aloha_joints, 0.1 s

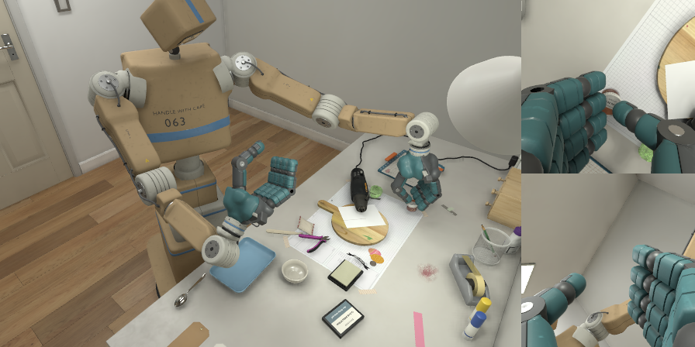R joints 56 -2 43 136 -96 66, 567 95 1115, -34 69 64, 24 73 -65, 59, tips 0 -44 180, 43 41 184, 14 41 184, -14 41 184, -43 41 184. L joints 53 49 45 33 -96 41, 643 614 851, 12 11 -99, -50 -85 -15, 7, tips 0 20 177, 43 -13 182, 14 -13 183, -14 -13 182, -43 -13 182. Torso joints 418. Camera 1215 -252 1605, -72 36 -59, 44 90 0
[0.919, 0.859, 0.793, 0.575, -1.681, 0.716, 0.05, 0.000, 0.020, 0.177, 0.043, -0.013, 0.182, 0.014, -0.013, 0.183, -0.014, -0.013, 0.182, -0.043, -0.013, 0.182, 0.970, -0.030, 0.757, 2.374, -1.683, 1.157, 0.38, 0.000, -0.044, 0.180, 0.043, 0.041, 0.184, 0.014, 0.041, 0.184, -0.014, 0.041, 0.184, -0.043, 0.041, 0.184, 0.418]

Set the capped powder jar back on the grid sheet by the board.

[0.954, 0.848, 0.653, 0.567, -1.609, 0.760, 0.00, 0.000, 0.002, 0.169, 0.043, -0.006, 0.179, 0.014, -0.006, 0.179, -0.014, -0.006, 0.179, -0.043, -0.006, 0.179, 0.972, -0.029, 0.755, 2.375, -1.685, 1.156, 0.38, 0.000, -0.045, 0.180, 0.043, 0.041, 0.184, 0.014, 0.041, 0.184, -0.014, 0.041, 0.184, -0.043, 0.041, 0.184, 0.418]
